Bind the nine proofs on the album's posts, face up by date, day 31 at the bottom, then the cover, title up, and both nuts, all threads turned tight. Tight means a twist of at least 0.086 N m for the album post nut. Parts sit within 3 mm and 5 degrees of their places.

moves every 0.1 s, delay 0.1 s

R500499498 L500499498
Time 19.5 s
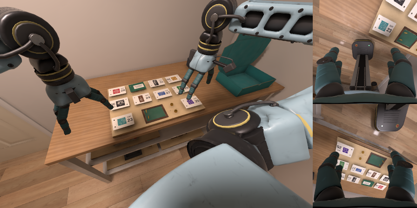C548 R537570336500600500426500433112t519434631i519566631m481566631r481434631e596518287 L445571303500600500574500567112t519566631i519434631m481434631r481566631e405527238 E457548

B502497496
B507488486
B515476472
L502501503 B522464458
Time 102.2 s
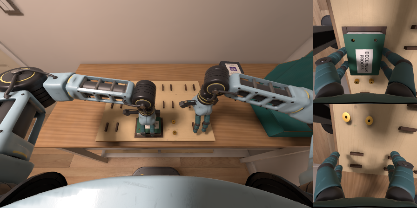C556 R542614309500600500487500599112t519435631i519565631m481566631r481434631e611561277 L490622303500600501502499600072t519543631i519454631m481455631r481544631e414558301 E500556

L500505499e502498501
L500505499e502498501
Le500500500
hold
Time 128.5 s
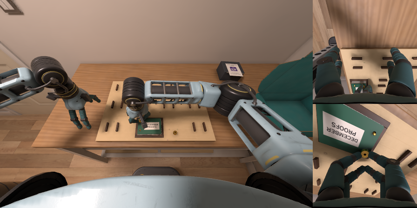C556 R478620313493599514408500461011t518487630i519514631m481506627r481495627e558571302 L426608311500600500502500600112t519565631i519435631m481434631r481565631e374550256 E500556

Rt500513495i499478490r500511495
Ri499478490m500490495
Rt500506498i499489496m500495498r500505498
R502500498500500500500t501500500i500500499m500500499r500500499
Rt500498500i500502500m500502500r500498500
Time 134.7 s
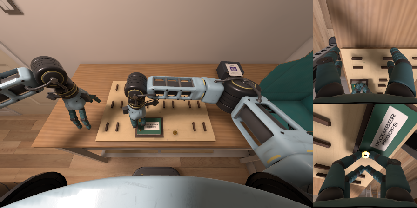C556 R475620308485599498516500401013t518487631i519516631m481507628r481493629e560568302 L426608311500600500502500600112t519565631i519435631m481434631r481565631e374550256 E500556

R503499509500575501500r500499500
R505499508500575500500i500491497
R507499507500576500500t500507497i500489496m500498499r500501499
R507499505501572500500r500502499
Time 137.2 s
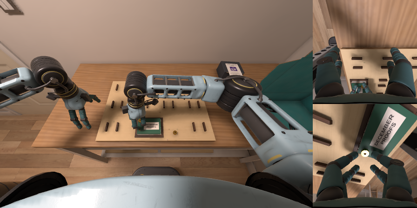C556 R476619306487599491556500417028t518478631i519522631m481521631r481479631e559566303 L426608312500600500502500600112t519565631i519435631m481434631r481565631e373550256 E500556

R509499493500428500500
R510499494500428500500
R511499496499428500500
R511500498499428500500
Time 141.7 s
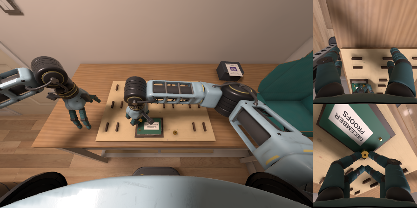C556 R477620312489599511428500431012t518486631i519515631m481506628r481494628e559572301 L426608312500600500502500600112t519565631i519435631m481434631r481565631e373550256 E500556

hold
R501499499500501500500t500505498i500492497m500497498r500503498
Rt500501500i500501500m500501500r500501500
Rt500498500i500502500m500502500r500498500
R501499499500496499500t500496500i500504500m500504500r500496500
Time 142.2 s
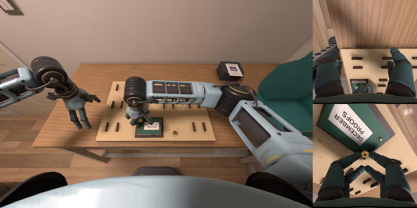C556 R477620312489599511427500431015t518485631i519516631m481507628r481493628e559572301 L426608312500600500502500600112t519565631i519435631m481434631r481565631e373550256 E500556

R499498496499478498500t500493500i500506500m500509501r500491501
R497498494498457496500t500493500m500511502r500489502
R497498491498441495500t500496500i500503500m500510502r500490502
R497499490498434494500m500507502r500493502
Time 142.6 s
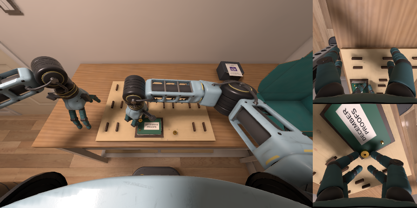C556 R476620311490599505459501409027t518478631i519522631m481517630r481483630e558570302 L426608312500600500502500600112t519565631i519435631m481434631r481565631e373551256 E500556

R499500489499433494500
R500501489500432493500m500503501
R503502489502433493500r500498500
R505502490502436494500r500499500
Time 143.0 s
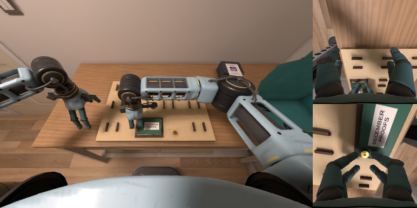C556 R475620307496600499535501406027t518478631i519522631m481521631r481479631e554566303 L426608312500600500502500600112t519565631i519435631m481434631r481565631e373550256 E500556

R505502493502454496500
hold
hold
hold
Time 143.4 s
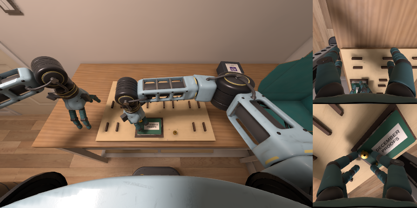C556 R477621305500600500569500428027t518478631i519522631m481521631r481479631e553564303 L426608312500600500502500600112t519565631i519435631m481434631r481565631e373550256 E500556

hold
R500499499500499500500t500504500i500494500m500495500r500504500
hold
Rt500504500m500495500r500504500
R501499499500501500500t500504500i500494500m500495500r500504500
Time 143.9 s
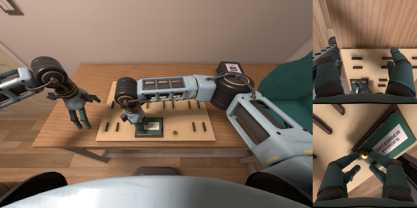C556 R476621305500600500570500429019t518482631i519517631m481517631r481482631e553564303 L426608312500600500502500600112t519565631i519435631m481434631r481565631e373550256 E500556

R501500499500502500500t501504500i500494500m500495500r500504500
Rt501504500i500499499m500495500r500504500
R501500499500500501500t501500500i500500499m500495500r500504500
R501500499500498501500t500499500m500495500r500504500
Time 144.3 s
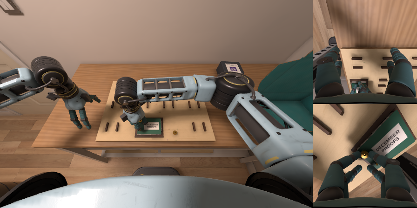C556 R476621305500600500569500427015t519484631i519516632m481512631r481486631e553564303 L426608312500600500502500600112t519565631i519435631m481434631r481565631e374551256 E500556

R501500499500499500500m500495500r500504501
R501500499500500500500m500495500r500504500
Rm500495500r500505500
R501499499500499500500r500506500
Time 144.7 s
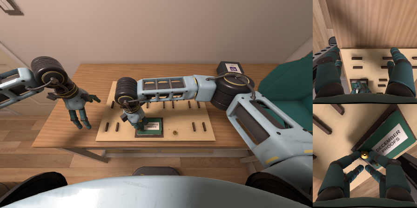C556 R476621305500600500569500428016t519483631i519516631m481506631r481491631e553564303 L426608312500600500502500600112t519565631i519435631m481434631r481565631e373550256 E500556

R501499499500500500500
Rt500509497i500486495m500487493r500512494
Rt500518492i500474487m500474483r500524484
R500500500500503500500t500523488i500466479m500466475r500532476
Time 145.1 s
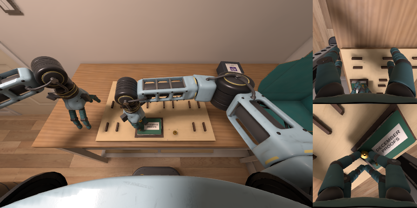C556 R476621305500600500569500428012t519486630i519514631m481505631r481494631e553564303 L426608312500600500502500600112t519565631i519435631m481434631r481565631e373550256 E500556

R499499502500521500500m500468476
R497499505500543500500i500466479m500468476
R497499508501560500500
R498500509501567500500
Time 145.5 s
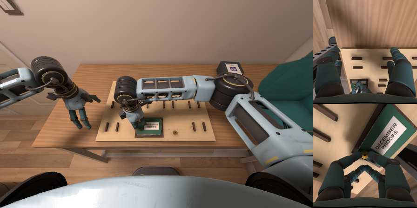C556 R475621307500600499537499407011t519487630i519514630m481504631r481494630e552565303 L426608312500600500502500600112t519565631i519435631m481434631r481565631e373550256 E500556

R500500510501568500500
R502500510500565500500
R503499507500546500500
R502499503500525500500
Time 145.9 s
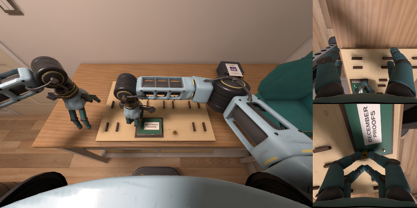C556 R475621310500600499466499406011t519487630i519514631m481504631r481494630e552567303 L426608312500600500502500600112t519565631i519435631m481434631r481565631e374551256 E500556

hold
hold
hold
R502499501501513500500
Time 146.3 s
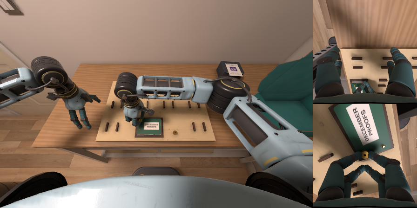C556 R476621311500600499459500409011t519487630i519514631m481504631r481494630e552568303 L426608312500600500502500600112t519565631i519435631m481434631r481565631e373550256 E500556

R503499503501524500500
R503499503500524500500
hold
R502499500500505500500
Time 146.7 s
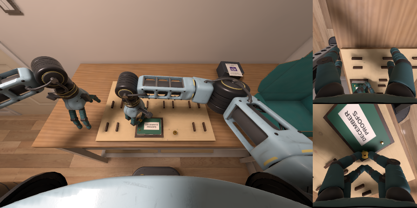C556 R476621312500600500439500420011t519487630i519514631m481504631r481494630e552568302 L426608312500600500502500600112t519565631i519435631m481434631r481565631e373550256 E500556

hold
hold
hold
R502499500500508500500
R503499501500516500500
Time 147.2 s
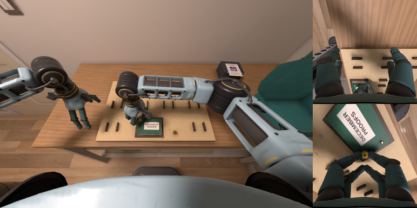C556 R476621312500600500438500422011t519487630i519514631m481504631r481494630e552568302 L426608312500600500502500600112t519565631i519435631m481434631r481565631e374550256 E500556

R503499501500516500500
hold
hold
hold
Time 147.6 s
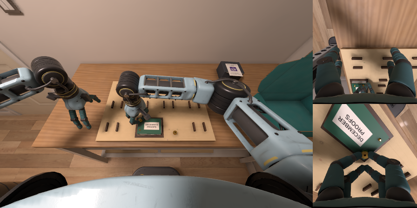C556 R477621312500600500427499431011t518487630i519514631m481504631r481494630e553569302 L426608312500600500502500600112t519565631i519435631m481434631r481565631e374550256 E500556

hold
R502499500500508500500
R503499501500514500500
R503499501500514500500
